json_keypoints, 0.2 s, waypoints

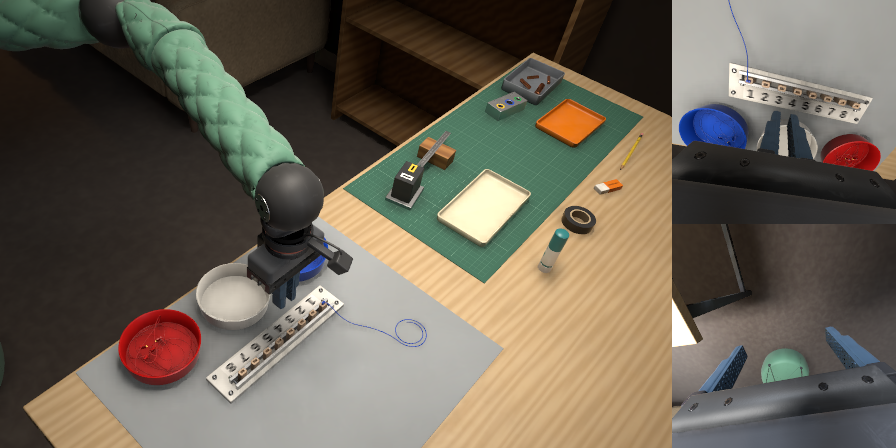R 831 -179 151, 0 0 -100, 0 -100 0, 110. L 995 420 75, 0 0 -100, -8 -100 1, 12. Camera 1343 -24 819, -37 60 -71, 80 60 9
{"right": {"points": [831.5, -178.6, 271.5, 831.3, -113.7, 151.4, 831.4, -243.7, 151.6]}, "left": {"points": [995.4, 420.7, 195.4, 993.9, 404.3, 75.5, 996.5, 435.9, 75.3]}}

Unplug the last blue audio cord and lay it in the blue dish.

{"right": {"points": [831.3, -178.7, 271.3, 831.2, -113.7, 151.3, 831.3, -243.7, 151.4]}, "left": {"points": [1019.3, 458.0, 190.7, 1018.4, 442.5, 70.7, 1020.9, 473.5, 70.7]}}
